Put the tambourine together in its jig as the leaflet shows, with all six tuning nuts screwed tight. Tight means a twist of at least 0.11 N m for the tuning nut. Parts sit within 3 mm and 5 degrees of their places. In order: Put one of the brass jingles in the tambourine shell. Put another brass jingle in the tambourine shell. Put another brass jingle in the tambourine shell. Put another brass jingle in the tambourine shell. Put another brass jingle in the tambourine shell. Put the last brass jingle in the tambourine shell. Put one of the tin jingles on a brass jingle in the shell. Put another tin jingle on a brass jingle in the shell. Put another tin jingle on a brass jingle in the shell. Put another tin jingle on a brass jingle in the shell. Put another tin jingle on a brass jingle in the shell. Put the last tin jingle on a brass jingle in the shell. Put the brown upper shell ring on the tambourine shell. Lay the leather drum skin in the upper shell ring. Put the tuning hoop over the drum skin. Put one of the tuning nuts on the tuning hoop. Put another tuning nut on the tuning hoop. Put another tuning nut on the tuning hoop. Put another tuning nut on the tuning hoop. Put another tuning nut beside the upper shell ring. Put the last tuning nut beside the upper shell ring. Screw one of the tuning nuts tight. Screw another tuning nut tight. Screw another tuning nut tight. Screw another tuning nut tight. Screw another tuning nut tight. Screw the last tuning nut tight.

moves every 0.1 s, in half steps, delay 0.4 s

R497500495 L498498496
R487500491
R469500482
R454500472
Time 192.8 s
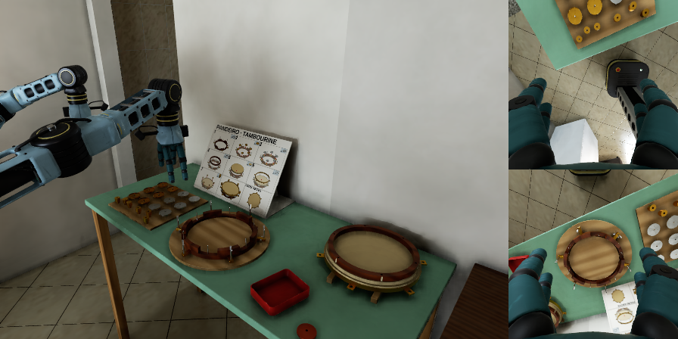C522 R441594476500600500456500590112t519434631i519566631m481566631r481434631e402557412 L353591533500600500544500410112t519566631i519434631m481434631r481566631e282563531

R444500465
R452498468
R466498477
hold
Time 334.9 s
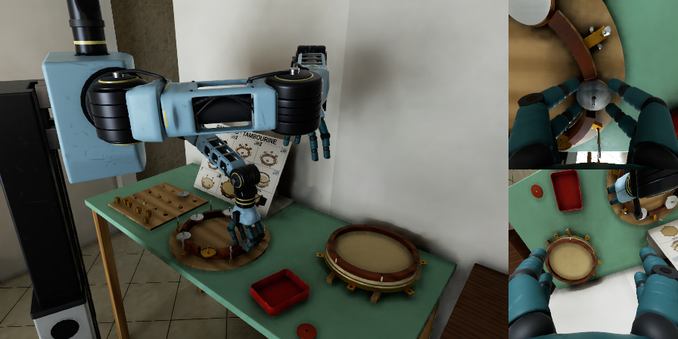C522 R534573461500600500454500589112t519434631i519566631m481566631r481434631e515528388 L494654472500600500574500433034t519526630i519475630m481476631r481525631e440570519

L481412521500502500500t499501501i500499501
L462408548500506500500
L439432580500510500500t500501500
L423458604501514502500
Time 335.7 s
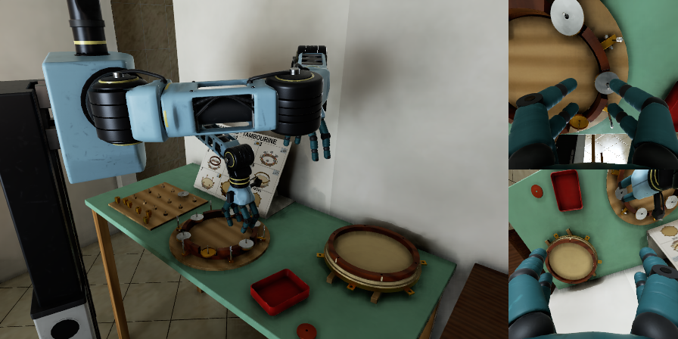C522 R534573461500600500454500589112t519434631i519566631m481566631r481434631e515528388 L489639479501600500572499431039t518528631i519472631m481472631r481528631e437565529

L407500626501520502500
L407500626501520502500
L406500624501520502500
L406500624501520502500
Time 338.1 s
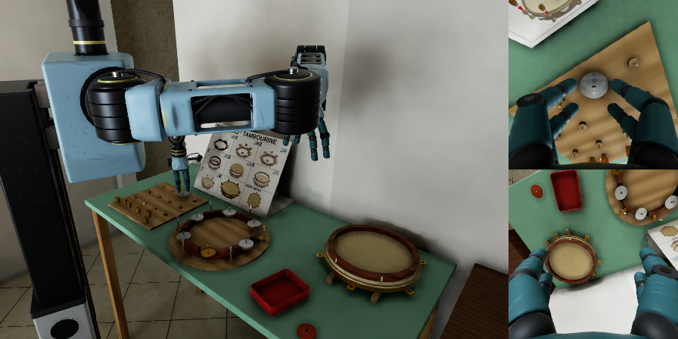C522 R534573462500600500454500589112t519434631i519566631m481566631r481434631e515528388 L426650566500600500531500405040t518528631i519472631m481472631r481528631e372541555

L502498495
hold
hold
hold
L499514498
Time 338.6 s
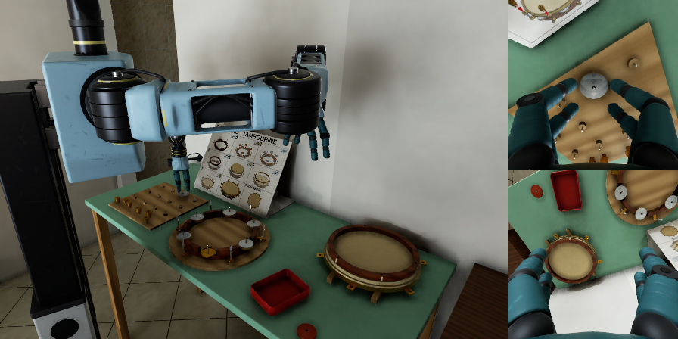C522 R534573462500600500454500589112t519434631i519566631m481566631r481434631e515528388 L426650565500600500531500405040t518528631i519472631m481472631r481528631e372541555

L499530498
L499544498
L498546496e531522504
L498534496
hold
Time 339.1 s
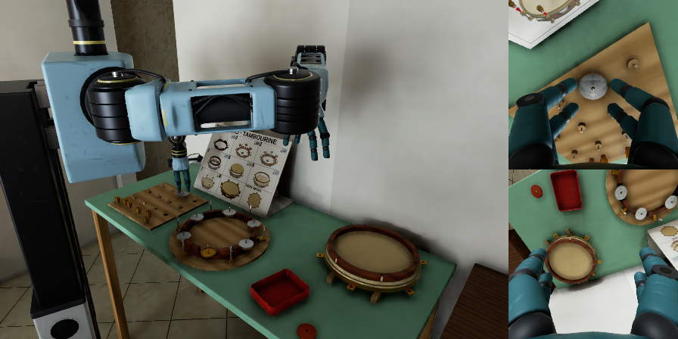C522 R534573462500600500454500589112t519434631i519566631m481566631r481434631e515528388 L426650565500600500531500405040t518528631i519472631m481472631r481528631e372541555

hold
hold
hold
hold
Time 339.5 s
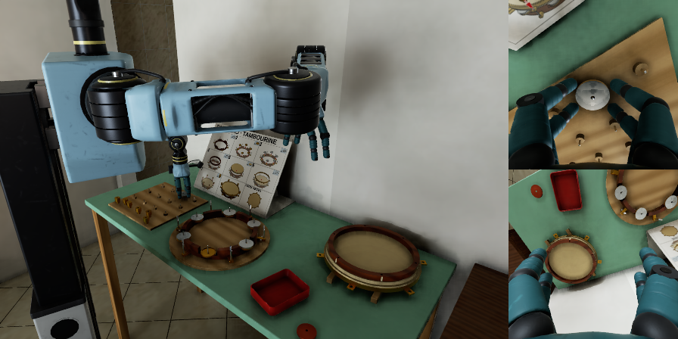C522 R534573462500600500454500589112t519434631i519566631m481566631r481434631e515528388 L426657565500600500531500405040t518528631i519472631m481472631r481528631e376544555

Lt500495500i500506499m500504500r500496500
hold
Lm500504500
Lt500495500i500505500m500504500r500496500
Lt500495500i500504500m500504500
Lt500498500i500504500m500504500r500496500
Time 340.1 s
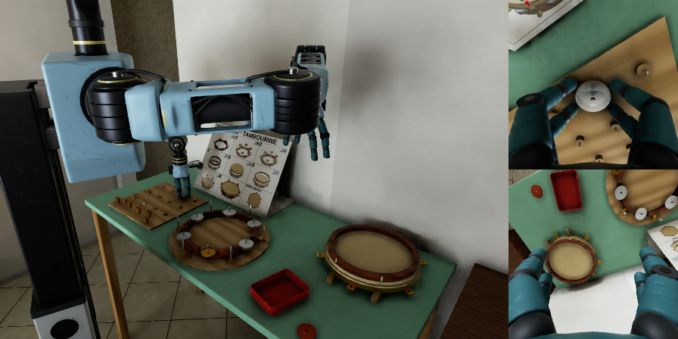C522 R534573462500600500454500589112t519434631i519566631m481566631r481434631e515528388 L426658565500600500531500405039t518528631i519473631m481472631r481527631e377545555

Lt500498499i500504499m500504499
Lt500494498i500510497m500510497r500490497
Lt500490496i500516494m500516495r500485495
Lr500484495
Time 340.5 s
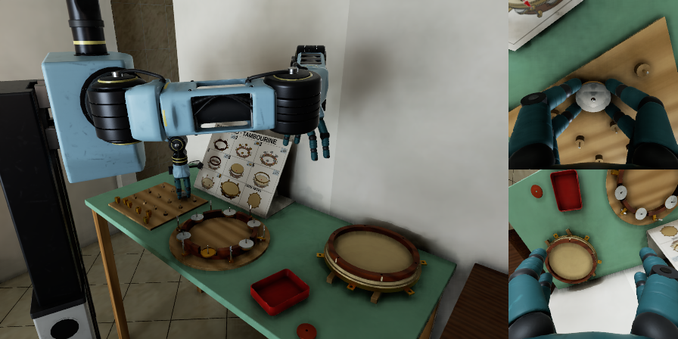C522 R534573462500600500454500589112t519434631i519566631m481566631r481434631e515528388 L426658565500600500531500405028t518522631i519478631m481476631r481524631e377545555

hold
Lt500494498m500511496
Lt500495499i500515495m500509497r500485495
Lm500507498
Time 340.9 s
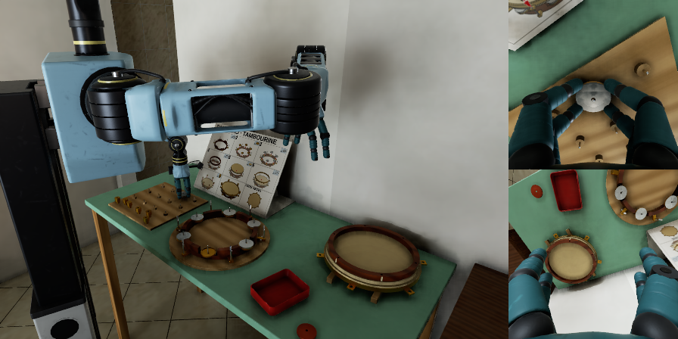C522 R534573462500600500454500589112t519434631i519566631m481566631r481434631e515528388 L426658565500600500531500405023t519520630i519480631m481479630r481522630e377545555

L499494498t500498500i500512496m500504499r500487496
L499474498t499500500i500508497m500502499r500490497
L499446498
L501412493500504500500i500510497r500488496
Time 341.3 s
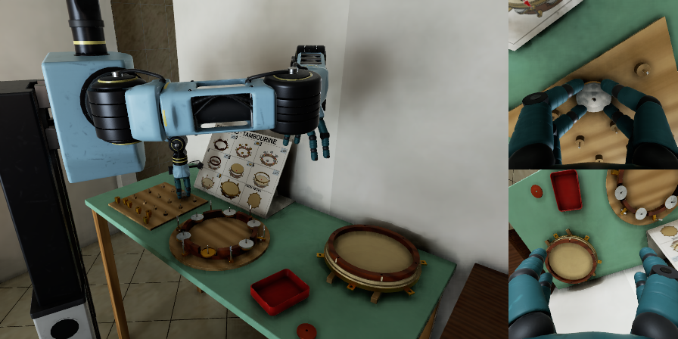C522 R534573462500600500454500589112t519434631i519566631m481566631r481434631e515528388 L426658565500600500531500405019t519516629i519481630m481484629r481522630e377545555

L505388479500506500500t500498500i500511497m500504499
L519400444498512501500i500513496m500505499r500486496
L534426407498516501500t500496499i500515495m500507498r500485495
L544460379499518503500m500508497r500484494
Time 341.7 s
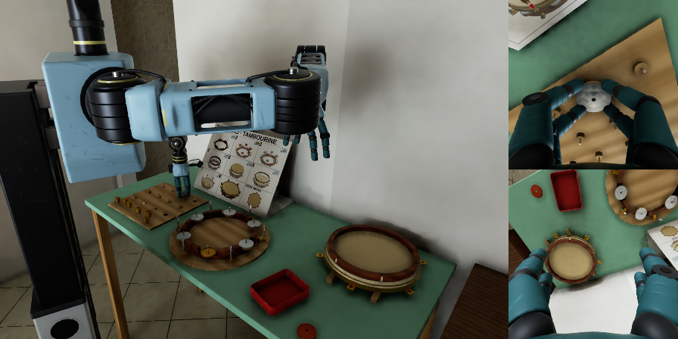C522 R534573462500600500454500589112t519434631i519566631m481566631r481434631e515528388 L426655565500600500531500405021t518517629i519480630m481483629r481522630e375543555

L551480362501520502500r500485495
L553492357500520500500i500514495m500507498
L552496355500520500500
L551498353499520498500t500499500i500509497m500501500r500490497e581540510
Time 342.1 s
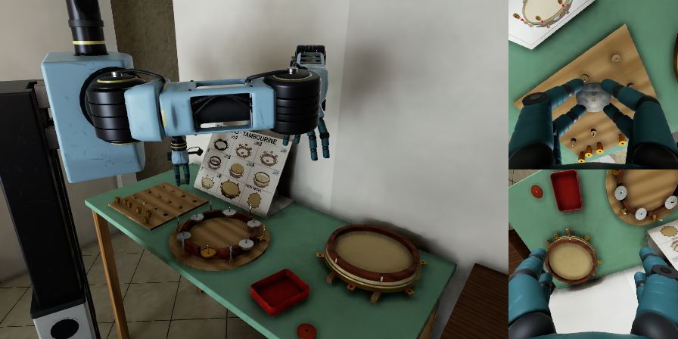C522 R534572462500600500454500589112t519434631i519566631m481566631r481434631e515528388 L428640559500600500526500404020t519517630i519481630m481483629r481522630e368537554

L551498353499520498500
L553496352499520498500
L553496352498520501500i500511496m500503499r500488496
L554498354498520501500
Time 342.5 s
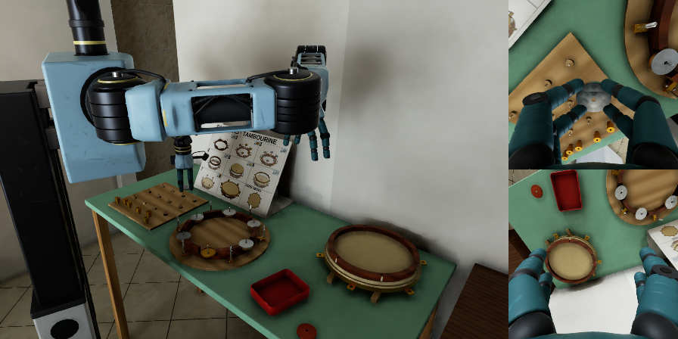C522 R534573462500600500454500589112t519434631i519566631m481566631r481434631e515528388 L436638539500600501516501401020t519517630i519481630m481484629r481521630e375541555

L552498355500520500500
L551498353500520500500e630556459
L551498353499518498500
L551498353499518498500
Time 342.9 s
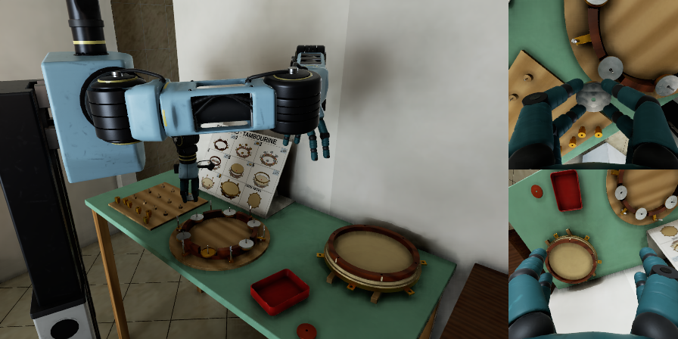C522 R534573462500600500454500589112t519434631i519566631m481566631r481434631e515528388 L445638516500600500506500400020t519517630i519480630m481483630r481522630e389549556

L551498353499520498500i500512496m500504499r500487496
L552500355499520498500t500497499i500514495m500506498r500485495
L550506360499520498500t500496498i500516494m500508497r500483494
L539532386499516498500i500515494r500484494
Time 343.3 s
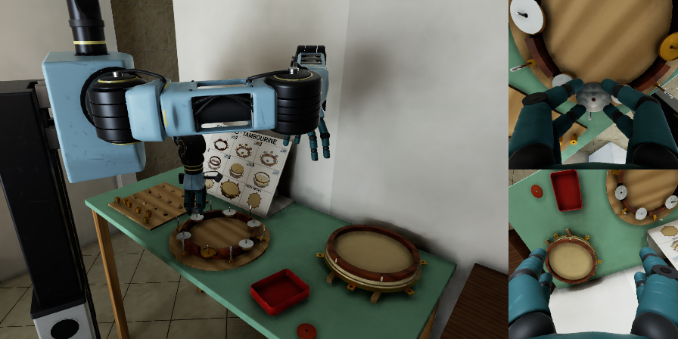C522 R534573462500600500454500589112t519434631i519566631m481566631r481434631e515528388 L453638494499600501495501400020t519517630i519480630m481483630r481522630e409558551

L527556419497512499500i500514495m500507498r500485495
L513556455t500497499m500506498
L505538479499504498500
L499516494499502498500
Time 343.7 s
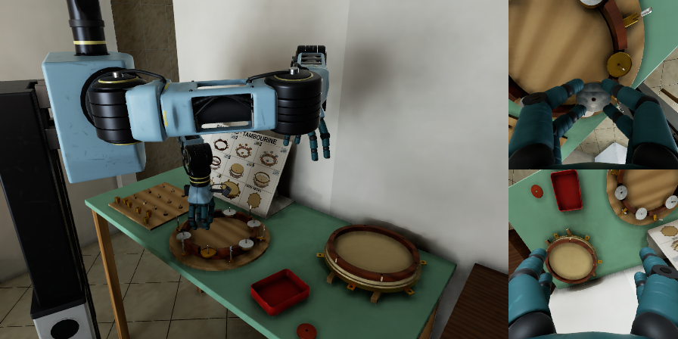C522 R534573462500600500454500589112t519434631i519566631m481566631r481434631e515528388 L462639472500600501485501401020t519517630i519481630m481483629r481521630e427566538

hold
Lt499496499
L498500501
hold
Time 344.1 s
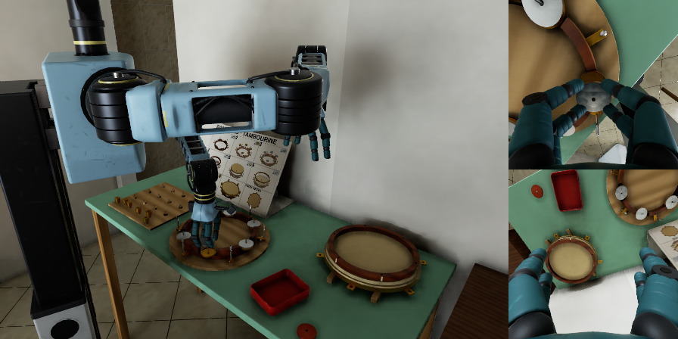C522 R534573461500600500454500589112t519434631i519566631m481566631r481434631e515528388 L465646462499600500480500402020t519517629i519481630m481483630r481521630e433570528

hold
Li501514495m501510497
L497500504
hold
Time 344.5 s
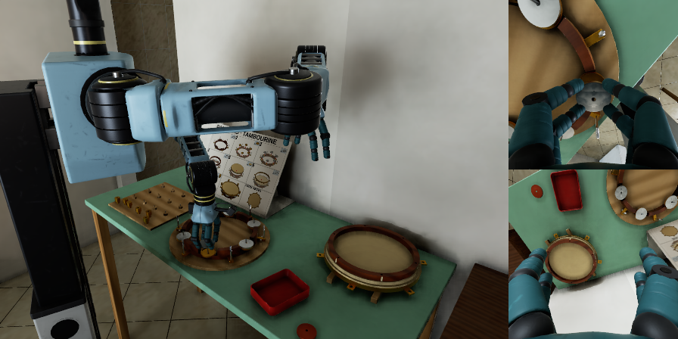C522 R534573462500600500454500589112t519434631i519566631m481566631r481434631e515528388 L465647462500600500479500402021t519518630i519481630m481481630r481521630e433571528

hold
hold
hold
L497500499
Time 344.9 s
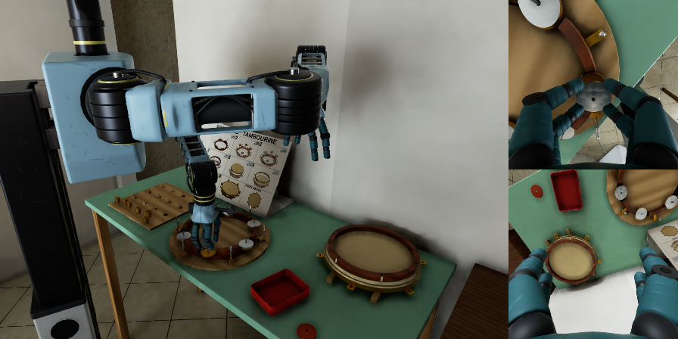C522 R534573462500600500454500589112t519434631i519566631m481566631r481434631e515528388 L465647462500600500479500402022t519520630i519481630m481480630r481521630e433571528

L500502500
L500506500t499493498i501514495m501511496r501485494
L500510500
L497512499
L497514499i501514495m501511496r501485494
L497514499i501514495m501512496r501485494
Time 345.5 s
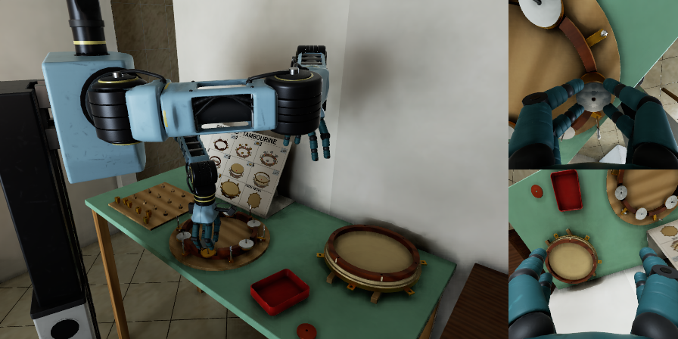C522 R534573462500600500454500589112t519434631i519566631m481566631r481434631e515528388 L465647462500600500479500402022t519520630i519481630m481480630r481521630e433571528

L497516499i501514495m501512496r501485494
L497516499i501514495m501511497r501485495
L497516499i501514495m501511497r501485495
L498516501i501514495m501511497r501485495
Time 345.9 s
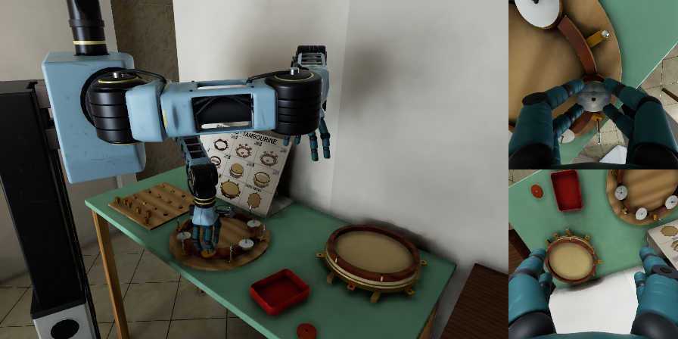C522 R534573462500600500454500589112t519434631i519566631m481566631r481434631e515528388 L465649462500600500479500402022t519520630i519481630m481480630r481521630e433571528

L498514501i501514495m501512496r501485495
L498514501i501514495m502512496r501485495
L498512501i502514495m502512496r502485495
Li502514495m502512496r502485494
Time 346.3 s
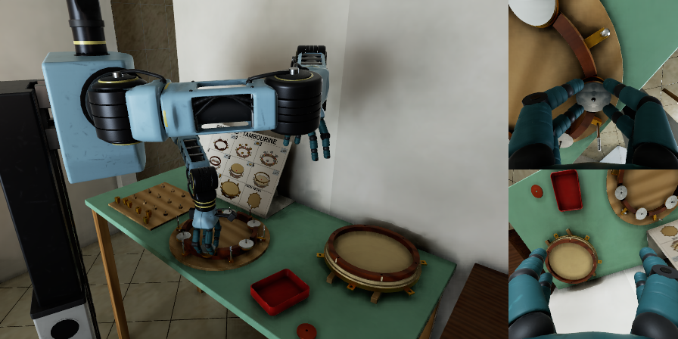C522 R534573462500600500454500589112t519434631i519566631m481566631r481434631e515528388 L465652462500600500479500402023t519520630i519481630m481480630r481521630e433572527

Li502514495m502512496r502485494
L497500499i502514495m502512496r502485494
Li502514495m502512497r502485495
Li502514495m502512496r502485495
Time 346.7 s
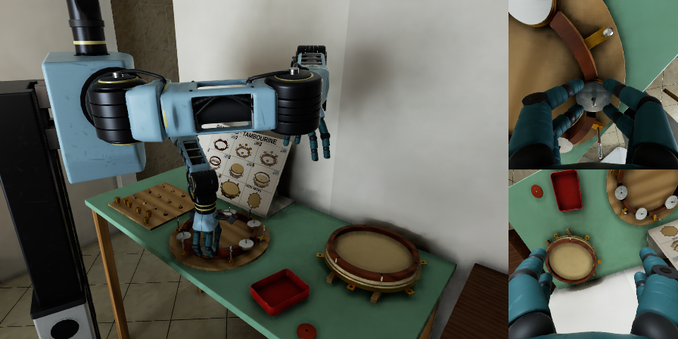C522 R534573462500600500454500589112t519434631i519566631m481566631r481434631e515528388 L465654462500600500479500402023t519520630i519481630m481480630r481521630e432573526

Li502514495m502512496r502485495
Li502514495m502512496r502485495
Lt499496499i501509497m501508498r501490497
Lt500499500i500502500m500502500r500498500
Lt500502500i500498500m500498500r500501500
Lt500504500i500496500m500496500r500503500
Lt500507500i500493500m500494500r500506500
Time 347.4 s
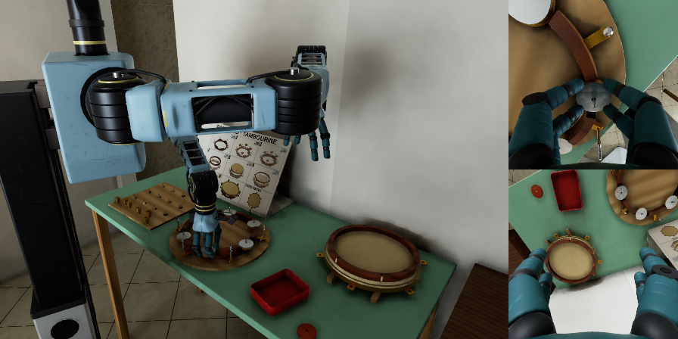C522 R534573462500600500454500589112t519434631i519566631m481566631r481434631e515528388 L465654462500600500479500402023t519520630i519481630m481480630r481521630e432573526

Lt499516500i500484500m500485500r500515500
Lm500487500r500515500
Lt499509500i500490500m500491500r500509500
Lt500502500i500497500r500503500
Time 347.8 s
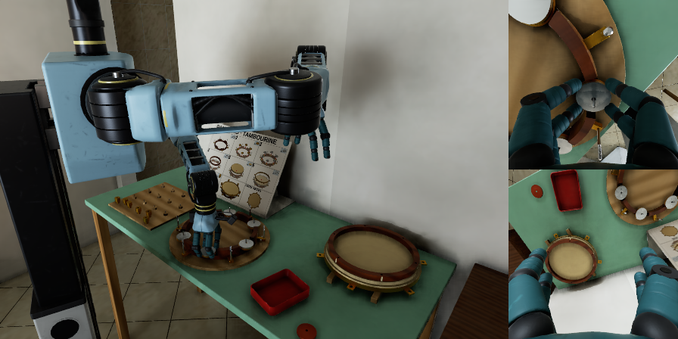C522 R534573462500600500454500589112t519434631i519566631m481566631r481434631e515528388 L465654462500600500479500402029t519523630i519477630m481477631r481524630e432573526

hold
L498488501
L498456501
L498420501
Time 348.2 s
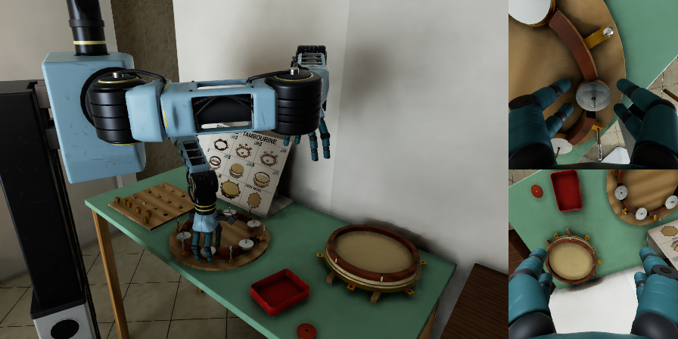C522 R534573462500600500454500589112t519434631i519566631m481566631r481434631e515528388 L465654462500600500479500402056t519537631i519464631m481464631r481537630e432573526

L497394499
L497394499
L497422499
hold
hold
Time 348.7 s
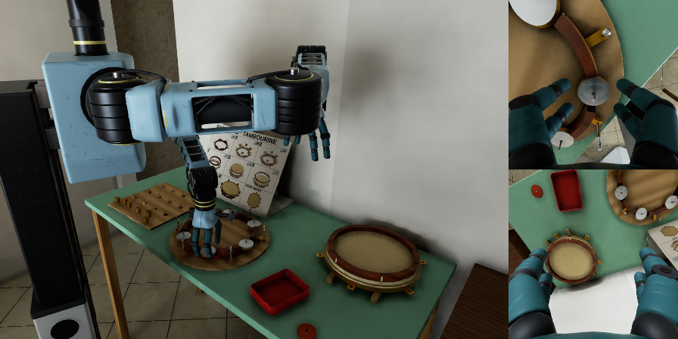C522 R534573462500600500454500589112t519434631i519566631m481566631r481434631e515528388 L465649462500600500480500402056t519536631i519464631m481464631r481537630e433571528

hold
hold
hold
B501499501
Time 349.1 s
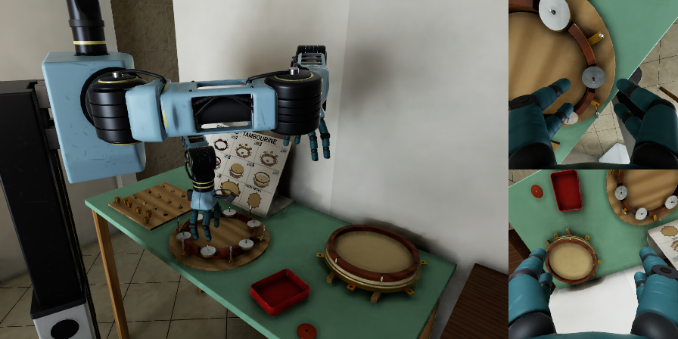C522 R534573462500600500454500589112t519434631i519566631m481566631r481434631e515528388 L465636462500600500479500402055t519536631i519464631m481464631r481537631e434567531

B504494506
B509485514
B516476523
B523467531
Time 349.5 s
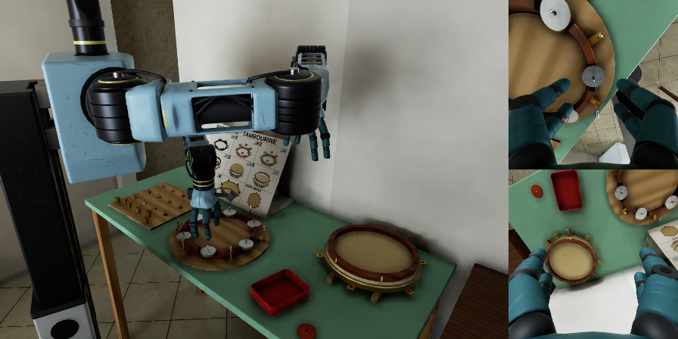C522 R534573462500600500454500589112t519434631i519566631m481566631r481434631e515528388 L465635462500600500479500402055t519536631i519464631m481464631r481537631e434566531

B528459538
B532452544
B536448550
B539445553
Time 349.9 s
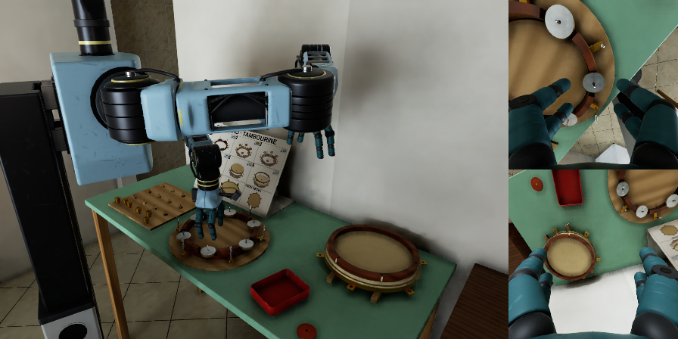C522 R539572464500600500450500586112t519434631i519566631m481566631r481434631e522528389 L470635462500600500484500401055t519536631i519464631m481464631r481537631e436566529

B540444555
B541443555
B540444554
B537447550
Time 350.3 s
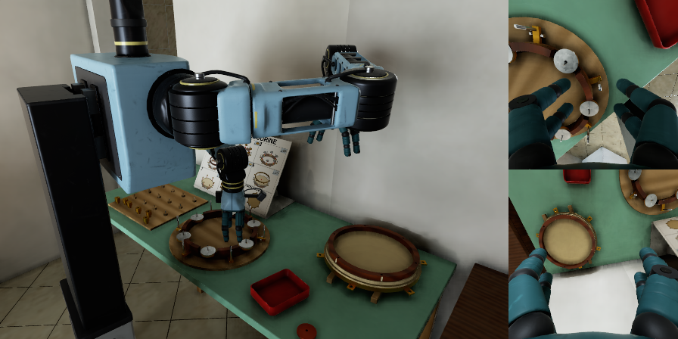C522 R556573470500600500439500579112t519434631i519566631m481566631r481434631e547528394 L488635459500600500497500400055t519536631i519464631m481464631r481537631e444566522

B533452546
B529458540
B524466533
B518474525
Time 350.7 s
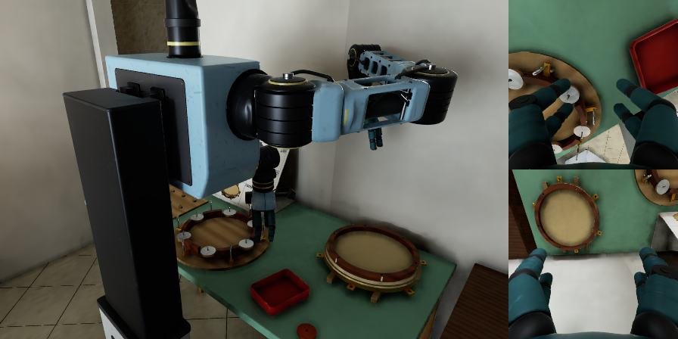C522 R574573481500600500427500568112t519434631i519566631m481566631r481434631e576528404 L509635459500600500513500401055t519536631i519464631m481464631r481537631e455566514

B511483516
B505492508
hold
hold
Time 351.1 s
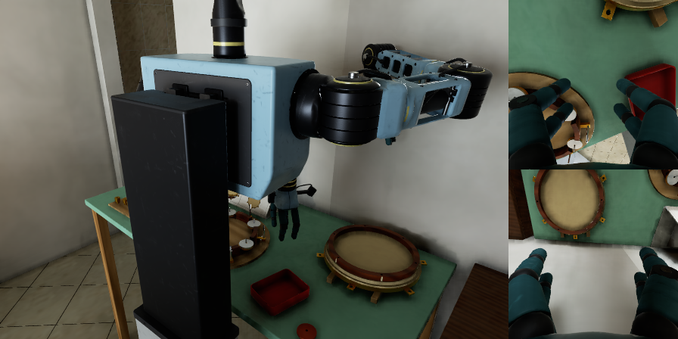C522 R585573491500600500420500560112t519434631i519566631m481566631r481434631e598528415 L523635462500600500524500403055t519536631i519464631m481464631r481537631e464566510

hold
hold
hold
R512524476t500511500i500490500m500490500r500510500 L511500504
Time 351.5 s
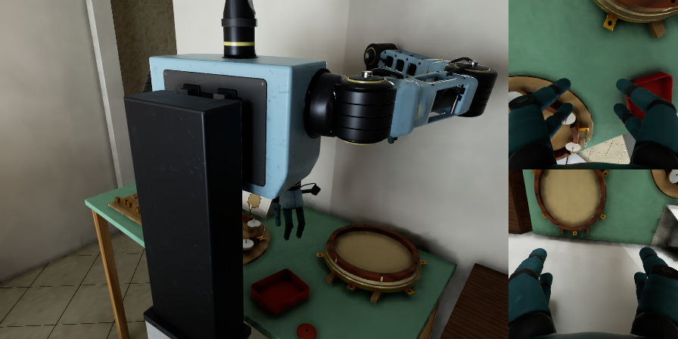C522 R586572492500600500419500558112t519434631i519566631m481566631r481434631e603528418 L525635462500600500526500403055t519536631i519464631m481464631r481537631e466566510

R522546451500496500500t500512500i500488500m500488500r500512500 L519500511500494500500
R535570427500478500500t500511500i500489500m500489500r500511500 L529498517500470500500
R543584413500458500500t500510499i500490499m500490499r500510499 L538498521500440500500
R547594407500440500500t500511500i500489500m500489500r500511500 L544500525500412500500
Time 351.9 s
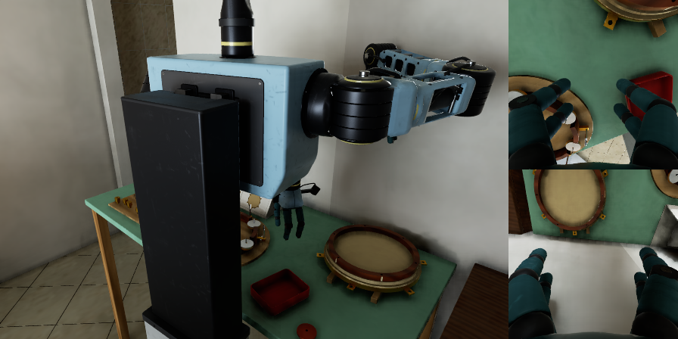C522 R587573493500600500419500558112t519434631i519566631m481566631r481434631e603528418 L525635462500600500526500403055t519536631i519464631m481464631r481537631e466566509

R549596406500430500500t500511500i500489500m500489500r500511500 L548500528500398500500
R548598404498424501500t500512500i500488500m500488500r500512500 L550500528502390499500
R548596404498422501500t500505500i500489500m500489500r500511500 L549500531502388499500
R548596404498422501500t500505500i500496500m500496500r500504500 L548500529502388499500
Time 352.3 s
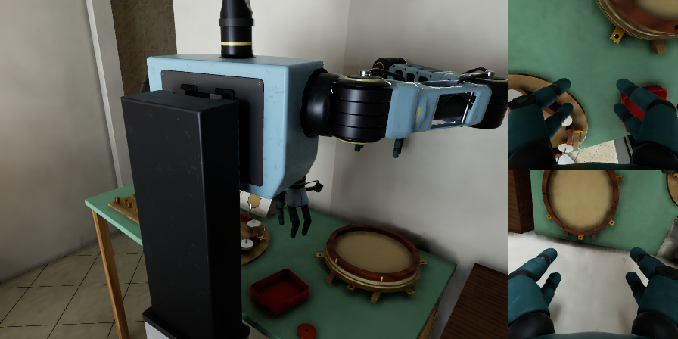C522 R592583483500600500412500548086t519449631i519552631m481552631r481448631e607532409 L529635465500600500542500409055t519536631i519464631m481464631r481537631e468567509

R547596402500422500500t500503500i500495500m500495500r500505500 L549500531502388499500
R548596404499422498500t500507499i500493499m500493499r500507499 L550500528500388500500
R548598404499422498500t500502500i500497500m500497500r500503500 L551500530501388497500
R548596404499422498500t500507499i500490499m500490499r500510499 L549500531501388497500
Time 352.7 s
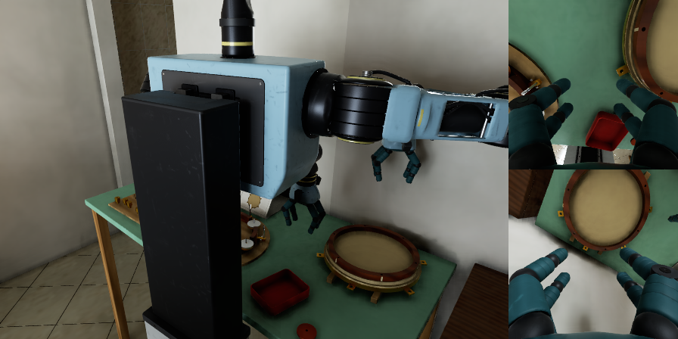C522 R600598468500600500401500510062t519461631i519539631m481539631r481461631e611537394 L537635470499600500585500447055t519536631i519464631m481464631r481537631e470570505

R548596404500422500500t500498500i500501500m500501500r500499500 L549500531502388499500
R548596404500422500500i500502500m500502500r500498500 L546502528500388500500
R546596405500424500500 L542506526500390500500
R541596417499432498500 L532514520502402499500
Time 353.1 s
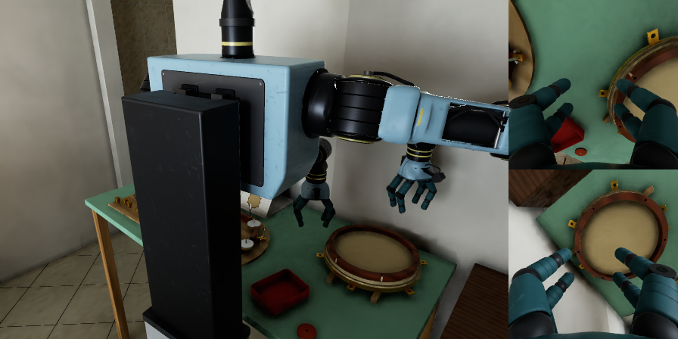C522 R608614454500600500405500469053t519465631i519535631m481535631r481465631e611541381 L545636474499600500600501504055t519536631i519464631m481464631r481537631e474573501

R531590433501444497500 L521522514502420499500e514518470
R520566456501464497500 L510520506501446497500
hold
L498504501
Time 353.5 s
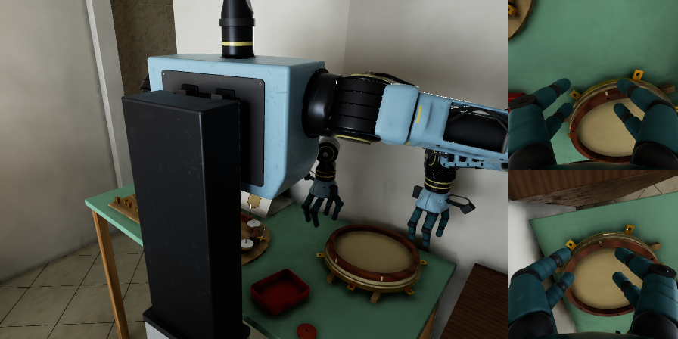C522 R615629439499600500425499434055t519464631i519535631m481535631r481465631e609542371 L553636479499600499581501559055t519536631i519464631m481464631r481537631e478575497

R498502496
hold
R497498499500500500500
hold
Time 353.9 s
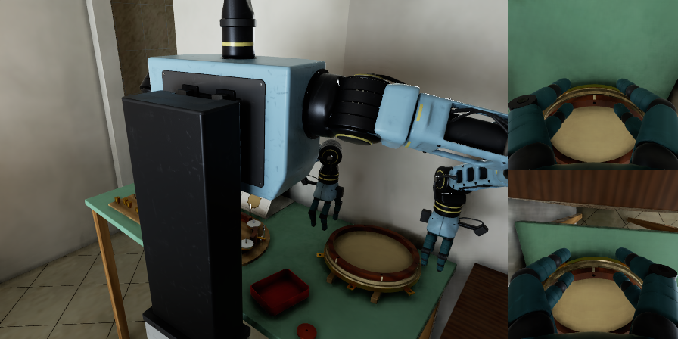C522 R619639433500600500440500420055t519464631i519536631m481536631r481464631e608544368 L555639480500600500560500580055t519536631i519464631m481464631r481537631e480577493

hold
hold
hold
R496498500e503498510
R493498504e503496510 L496498500
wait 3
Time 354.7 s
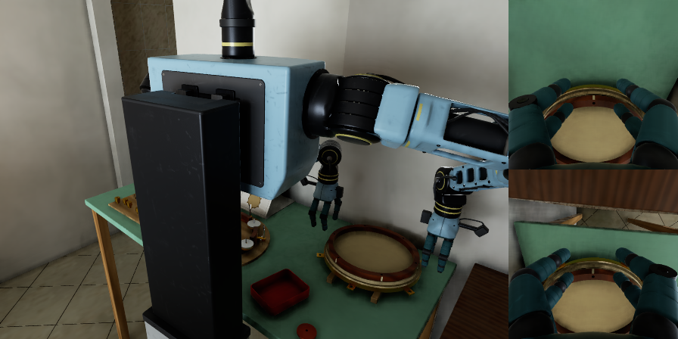C522 R619639432500600500440500420055t519464631i519536631m481536631r481464631e608544368 L555639480500600500560500580055t519536631i519464631m481464631r481537631e480577493

hold
R496516502 L496518500
R496534502 L495536503501502502500
R496548502 L495548503
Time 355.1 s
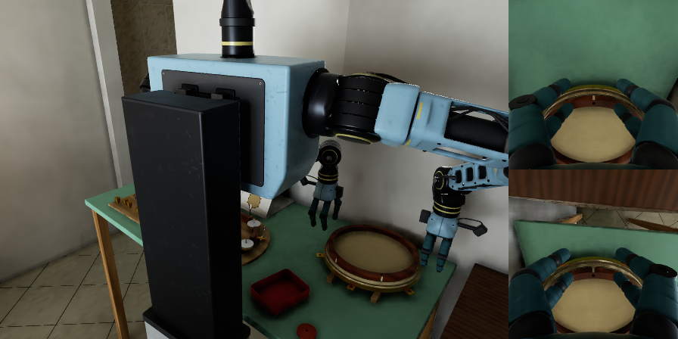C522 R619639433500600500440500420055t519464631i519536631m481536631r481464631e608544368 L555639480500600500560500580055t519536631i519464631m481464631r481537631e479577493

R496548500 L496548502
R496538500 L498538501
R494526501 L501526497
R489514505 L504514494
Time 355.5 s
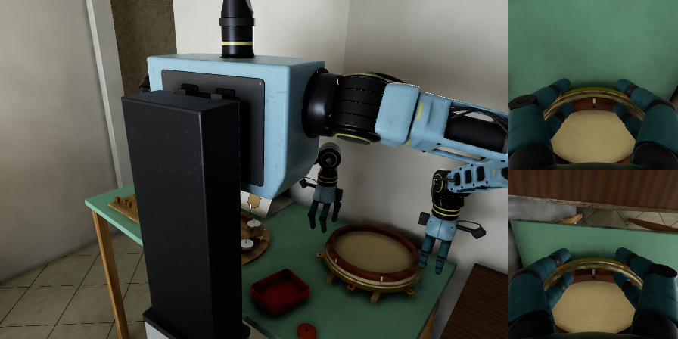C522 R618642433500600500440500420056t519464631i519536631m481536631r481464631e608544370 L555642480500600500560500580055t519536631i519464631m481464631r481537631e479577493

R486506507 L509508491
R486502507 L509502491
hold
hold
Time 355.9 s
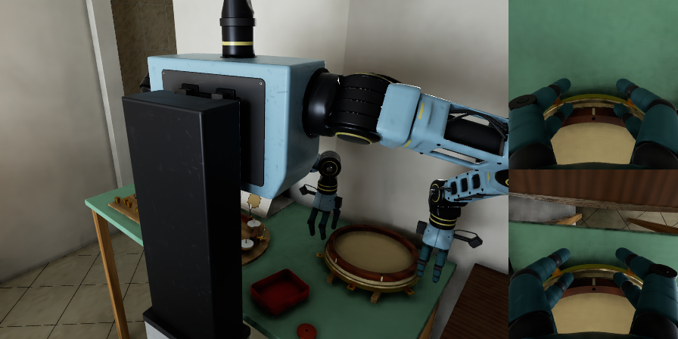C522 R618648433500600500440500420056t519464631i519536631m481536631r481464631e608547372 L555648480499600500560501580055t519536631i519464631m481464631r481537631e480578491

hold
hold
R492498502 L501498497499498498500
R489498505 L504498494
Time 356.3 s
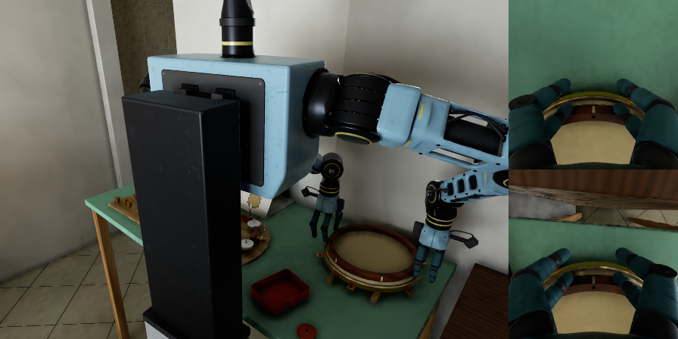C522 R617649434500600500440500420056t519464631i519536631m481536631r481464631e608548373 L556649479499600500560500580055t519536631i519464631m481464631r481537631e482578489

R488498506 L507498492
R488498506 L507498492
R489496505 Lm500500501r500499501
R489494505 L505494493
R489480505 L504482494
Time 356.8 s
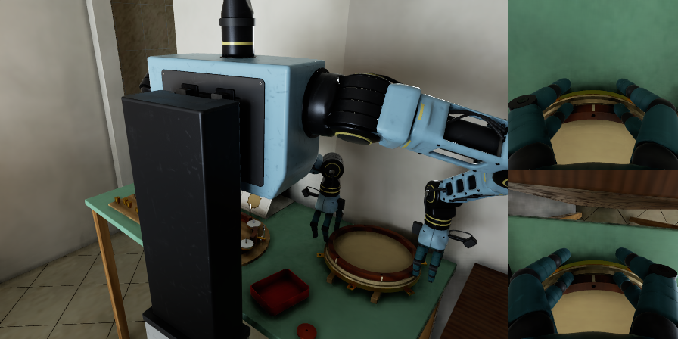C522 R616649435500600500440500420056t519464631i519536631m481536631r481464631e608548374 L557649479500600500560500580055t519536631i519464631m481464631r481537631e482578489

R488464506 L501466493
R479444508 L494444496
R468432512m500501500 L481432498
R437438521 L451438509499502498500
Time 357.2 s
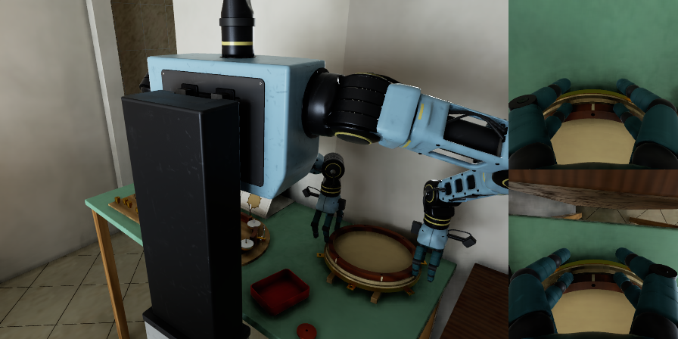C522 R616649435501600500440500420056t519464631i519536631m481536631r481464631e608548374 L557649479499600500560500580055t519536631i519464631m481463631r481536631e483578488

R407454529 L422452519
R382472537501502502500 L398472529m500502499
R368484540e505514540 L387486533499502498500
R362492541e504520552 L380494534498504501500r500498499
